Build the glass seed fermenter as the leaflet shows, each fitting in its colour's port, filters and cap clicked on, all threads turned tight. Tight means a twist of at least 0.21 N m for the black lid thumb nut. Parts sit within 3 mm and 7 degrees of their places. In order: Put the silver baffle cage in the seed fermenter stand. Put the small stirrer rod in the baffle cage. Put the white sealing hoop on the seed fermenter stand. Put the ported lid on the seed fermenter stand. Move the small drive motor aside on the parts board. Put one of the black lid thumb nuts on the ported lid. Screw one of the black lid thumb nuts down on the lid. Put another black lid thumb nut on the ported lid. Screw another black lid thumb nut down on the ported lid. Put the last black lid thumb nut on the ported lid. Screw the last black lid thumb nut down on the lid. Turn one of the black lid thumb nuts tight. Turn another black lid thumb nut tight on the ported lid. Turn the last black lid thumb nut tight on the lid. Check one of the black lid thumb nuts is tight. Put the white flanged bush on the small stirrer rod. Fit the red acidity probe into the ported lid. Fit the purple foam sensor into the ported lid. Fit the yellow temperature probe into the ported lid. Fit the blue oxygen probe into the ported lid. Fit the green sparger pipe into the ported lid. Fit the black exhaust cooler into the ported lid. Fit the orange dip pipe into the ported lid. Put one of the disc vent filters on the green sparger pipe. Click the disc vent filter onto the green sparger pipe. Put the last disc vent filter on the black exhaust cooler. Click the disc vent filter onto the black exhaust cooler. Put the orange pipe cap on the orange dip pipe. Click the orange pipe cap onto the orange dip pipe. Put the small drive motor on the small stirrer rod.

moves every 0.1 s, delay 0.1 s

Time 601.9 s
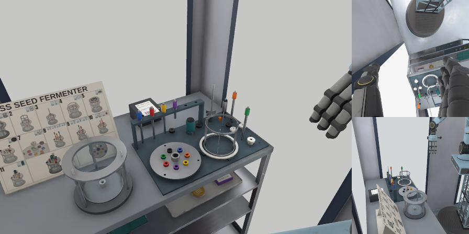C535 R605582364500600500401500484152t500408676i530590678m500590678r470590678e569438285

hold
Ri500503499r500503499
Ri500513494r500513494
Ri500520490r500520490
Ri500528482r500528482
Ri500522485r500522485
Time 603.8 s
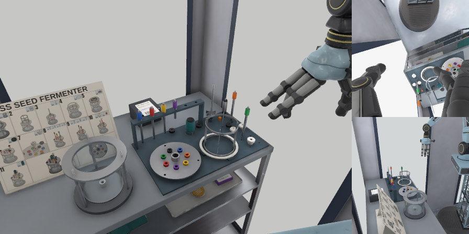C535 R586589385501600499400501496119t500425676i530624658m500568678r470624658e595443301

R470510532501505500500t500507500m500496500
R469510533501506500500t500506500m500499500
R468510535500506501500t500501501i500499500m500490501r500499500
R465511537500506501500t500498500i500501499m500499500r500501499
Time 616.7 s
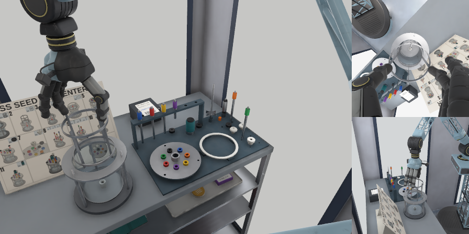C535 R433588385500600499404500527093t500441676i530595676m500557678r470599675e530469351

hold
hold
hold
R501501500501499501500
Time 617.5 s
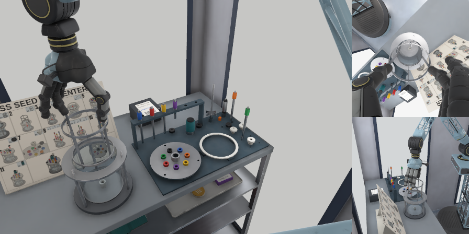C535 R433589385499600500403499526093t500441676i530595676m500557678r470599675e531469351

R501507500
R501509501
R500510501
R500508500
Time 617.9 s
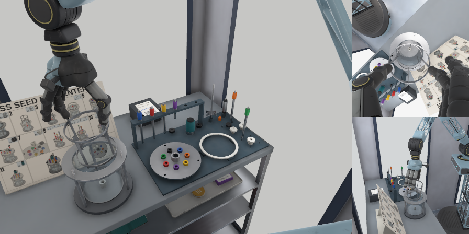C535 R433592385498600500403498525093t500441676i530595676m500557678r470599675e530470352

R500510501
hold
hold
hold
R501506502
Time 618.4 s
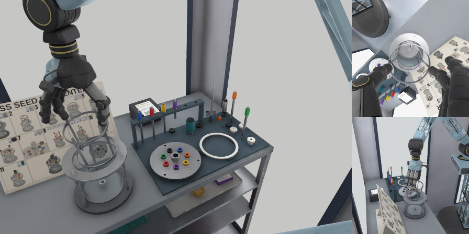C535 R433593385498600500403499525093t500441676i530595676m500558678r470599675e530470352

R501503501
R501500501
R500498500
R500496499
R500495498
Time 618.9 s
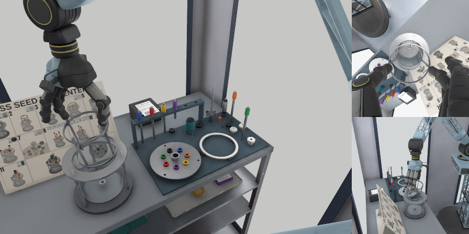C535 R433592385498600500403498525093t500441676i530595676m500557678r470599675e530469351

R500495498
R500495499
R500496500
R500497500
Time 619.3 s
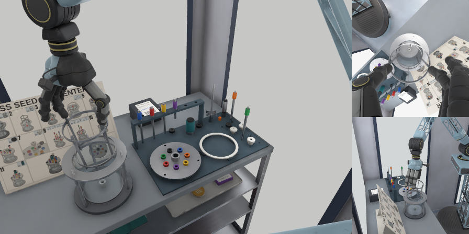C535 R433591384498600500403498525093t500441676i530595676m500557678r470599675e531469351

hold
hold
R500499500
hold
hold
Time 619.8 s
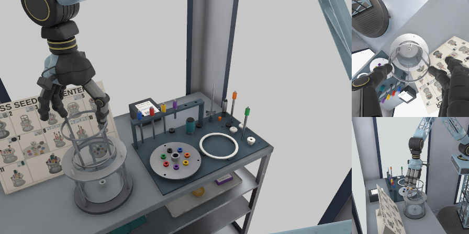C535 R432590384498600500403498525093t500441676i530595676m500557678r470599675e531469350

hold
R500499498
hold
R500500498
R500501499
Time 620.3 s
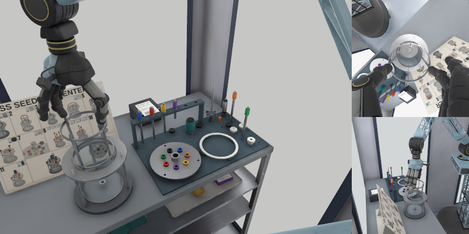C535 R432590384498600500403498525093t500441676i530595676m500557678r470599675e531468350

R500502499
R500502499
R500502499
hold
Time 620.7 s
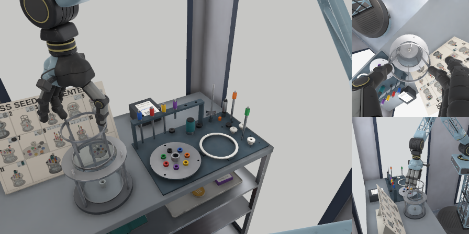C535 R432591383498600500403498525093t500441676i530595676m500557678r470599675e530469350

hold
R501500501
R501501502
R501501502
R501501502
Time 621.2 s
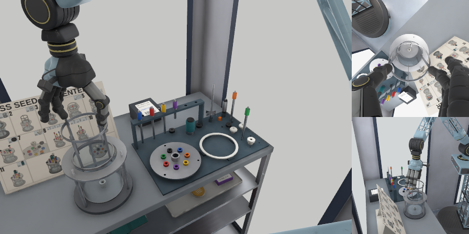C535 R432592384498600500403498525093t500441676i530595676m500557678r470599675e530469351

R501501502
R501501502
R501500502
R501501502
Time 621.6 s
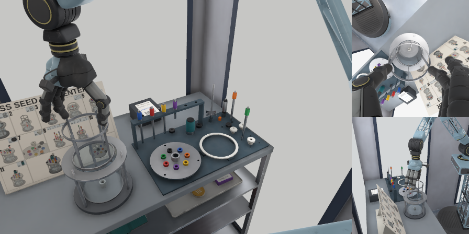C535 R433592385498600500403498525093t500441676i530595676m500557678r470599675e530469351

R501502502
R501504501
R500505500e501504504
R500507498
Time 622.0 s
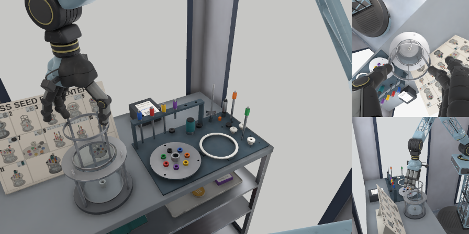C535 R433592386498600501403498525093t500441676i530595676m500557678r470599675e530470351

R500510498
R500511498
R500511497
hold
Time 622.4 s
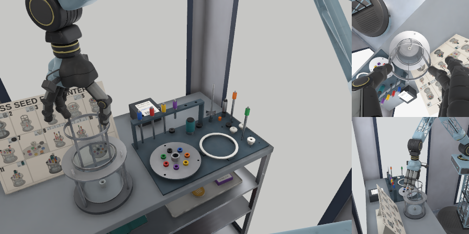C535 R433593387499600501403499526093t500441676i530595676m500558678r470599675e530471352

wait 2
R499507496
R499505496
R500503497
R500501498
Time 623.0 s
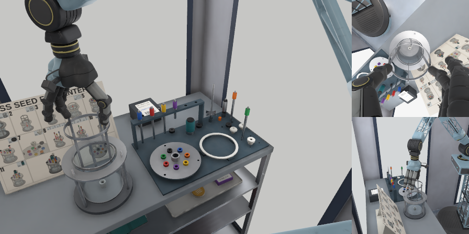C535 R433593387499600501403499526093t500441676i530595676m500558678r470599675e530471352

R500500498
R500499499
R500499499
R500499500
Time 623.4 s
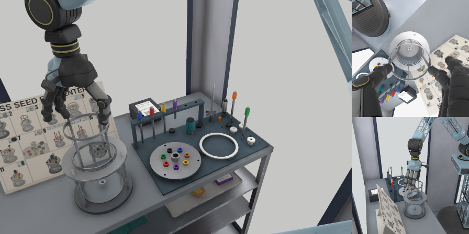C535 R433592386499600500403499525093t500441676i530595676m500558678r470599675e531470352

hold
hold
hold
hold
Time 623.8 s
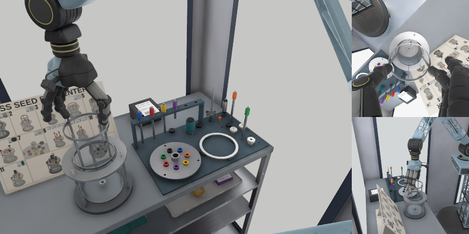C535 R433592386498600500403498525093t500441676i530595676m500558678r470599675e531470352

R500500500
R500501500
R500502499
R501503499
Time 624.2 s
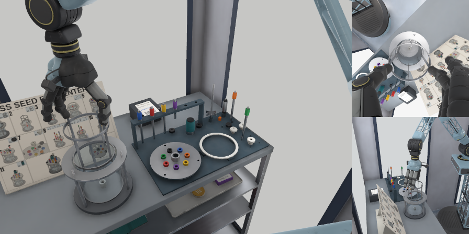C535 R433593386498600500403498525093t500441676i530595676m500558678r470599675e531470352

R501503499
R500502500
R500501500
hold
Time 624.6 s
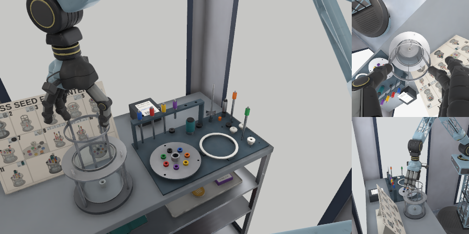C535 R433594386498600500403498525093t500441676i530595676m500558678r470599675e530471352

hold
hold
R500505500
R500511500
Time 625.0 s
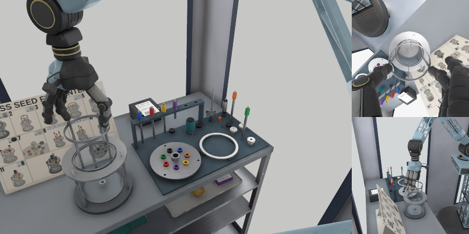C535 R433595386498600500403498525093t500441676i530595676m500558678r470599675e530471353

R501518500
R501521499
R501524499
R500525499
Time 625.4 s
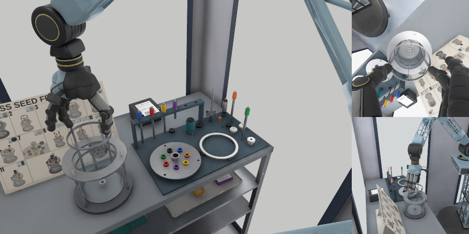C535 R433602386498600500403498525093t500441676i530595676m500558678r470599675e529473354

R500525500
R500523500
R501520500e495510509
R500516500
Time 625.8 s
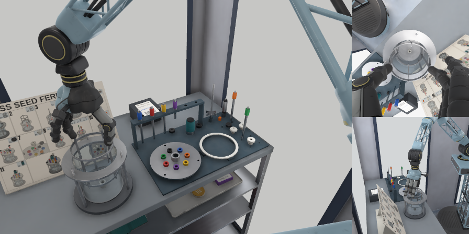C535 R433612386498600500403498525093t500441676i530595676m500558678r470599675e525477357

R500511500
R500507499
R500503499
R501502500
